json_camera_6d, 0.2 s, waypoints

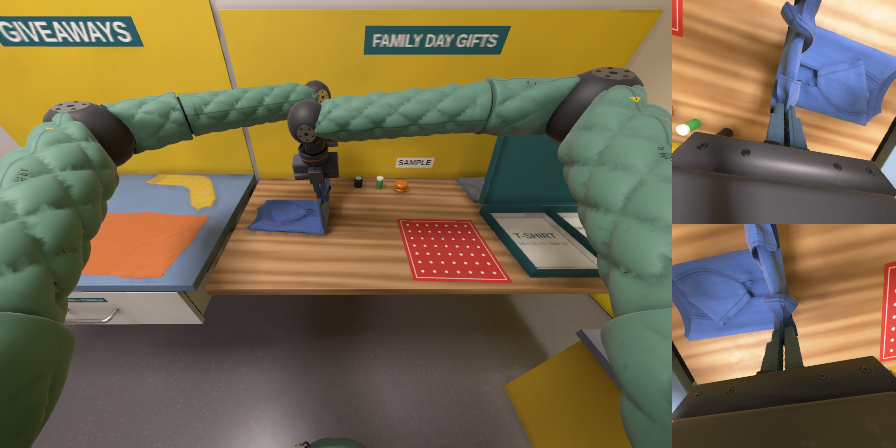R -42 -88 639, 7 60 80, 100 -5 -6, 5. L -43 -183 749, 7 88 48, -100 6 4, 4. Base. Head 0 40. Camera 502, 0 -76 -65
{"right": {"position": [-0.042, -0.088, 0.639], "rotation": [-0.006, -0.799, 0.601, 0.997, -0.050, -0.055], "gripper": 0.005}, "left": {"position": [-0.043, -0.183, 0.749], "rotation": [-0.005, 0.477, -0.879, -0.997, 0.062, 0.039], "gripper": 0.004}, "base": [0.000, 0.000, 0.000], "head": [-0.002, 0.699]}

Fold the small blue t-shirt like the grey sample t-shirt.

{"right": {"position": [-0.067, -0.100, 0.630], "rotation": [-0.011, -0.804, 0.595, 0.996, -0.064, -0.069], "gripper": 0.002}, "left": {"position": [-0.068, -0.196, 0.740], "rotation": [-0.009, 0.467, -0.884, -0.996, 0.077, 0.051], "gripper": 0.002}, "base": [0.000, 0.000, 0.000], "head": [-0.001, 0.699]}
